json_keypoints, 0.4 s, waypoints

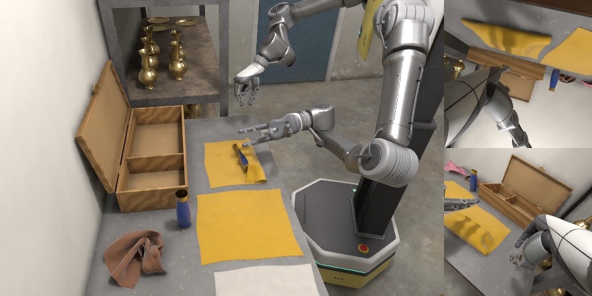R 514 134 133, -2 19 -98, 85 53 8, 7, tips 16 34 134, 16 68 135, 7 47 80, -11 44 71. L 413 396 171, 46 82 34, -81 23 54, 104, tips 6 30 124, 28 -155 105, 6 -38 78, -20 -157 105. Base. Camera 365 1200 742, 18 -77 -61, -98 -22 0
{"right": {"points": [517.0, 110.7, 250.4, 502.8, 126.6, 131.6, 525.9, 141.0, 133.9], "thumb": [15.8, 33.6, 134.2], "index": [16.5, 67.7, 135.1], "middle": [6.9, 46.6, 80.2], "ring": [-10.9, 43.7, 71.4]}, "left": {"points": [358.2, 297.8, 130.7, 363.4, 410.4, 205.0, 463.3, 382.1, 137.8], "thumb": [6.3, 30.5, 123.7], "index": [28.4, -154.7, 104.9], "middle": [5.6, -38.2, 78.2], "ring": [-19.6, -156.9, 104.7]}, "base": [0.0, 0.0, 0.000]}

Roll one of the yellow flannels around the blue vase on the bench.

{"right": {"points": [516.7, 110.8, 250.7, 502.6, 126.8, 131.8, 525.7, 141.2, 134.2], "thumb": [15.2, 33.5, 134.1], "index": [16.1, 67.9, 135.2], "middle": [6.7, 46.7, 80.2], "ring": [-10.9, 43.8, 71.7]}, "left": {"points": [352.6, 296.2, 107.3, 378.2, 365.8, 220.1, 466.9, 362.9, 133.9], "thumb": [5.9, 31.9, 123.0], "middle": [5.6, -38.3, 78.4], "ring": [-19.5, -156.9, 104.8]}}
